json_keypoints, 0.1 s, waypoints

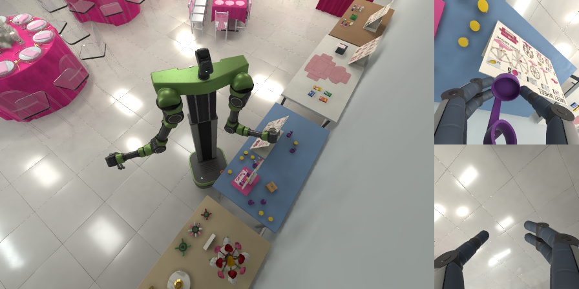R 51 -767 279, 0 -9 -100, 100 5 -1, 59, tips 0 -39 145, 12 37 146, -12 38 147. L 205 541 335, -12 26 -96, -87 44 23, 40, tips 0 29 145, 12 -29 146, -12 -28 146. Base. Camera 807 -173 1746, -43 15 -89, 29 96 2
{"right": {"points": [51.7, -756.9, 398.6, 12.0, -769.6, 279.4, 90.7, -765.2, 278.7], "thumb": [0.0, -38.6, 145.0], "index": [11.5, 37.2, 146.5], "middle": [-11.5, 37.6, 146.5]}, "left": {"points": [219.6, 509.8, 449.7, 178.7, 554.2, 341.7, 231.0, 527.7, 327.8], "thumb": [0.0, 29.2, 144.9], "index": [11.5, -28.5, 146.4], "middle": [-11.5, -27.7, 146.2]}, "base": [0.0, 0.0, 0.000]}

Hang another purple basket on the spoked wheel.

{"right": {"points": [51.4, -758.9, 397.7, 11.8, -771.3, 278.3, 91.2, -765.9, 277.9], "thumb": [0.0, -38.8, 145.0], "index": [11.5, 37.9, 146.5], "middle": [-11.5, 37.9, 146.6]}, "left": {"points": [219.8, 508.4, 450.4, 185.6, 549.6, 340.6, 224.6, 529.8, 330.3], "thumb": [0.0, 19.8, 142.8], "index": [11.5, -20.5, 144.6], "middle": [-11.5, -20.0, 144.4]}, "base": [9.1, -75.4, 0.000]}
